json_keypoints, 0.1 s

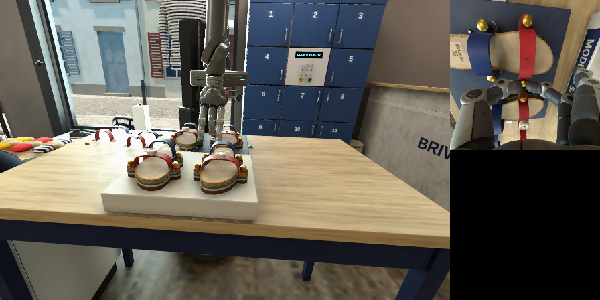R 383 -321 60, 9 -10 -99, 65 -75 13, 6, tips 0 -17 158, 30 100 175, 0 12 161, -30 100 174. Base. Camera 932 -823 284, -65 67 -36, 71 70 3
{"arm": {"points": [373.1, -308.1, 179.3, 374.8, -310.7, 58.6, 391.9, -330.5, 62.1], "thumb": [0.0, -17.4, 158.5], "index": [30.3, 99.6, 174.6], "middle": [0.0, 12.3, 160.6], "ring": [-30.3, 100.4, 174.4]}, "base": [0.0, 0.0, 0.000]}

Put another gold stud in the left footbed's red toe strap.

{"arm": {"points": [372.9, -308.1, 172.1, 377.0, -313.2, 51.9, 389.9, -328.2, 54.6], "thumb": [0.0, -10.6, 154.9], "index": [30.3, 99.3, 174.8], "middle": [0.0, 1.4, 154.7], "ring": [-30.3, 100.3, 174.5]}}
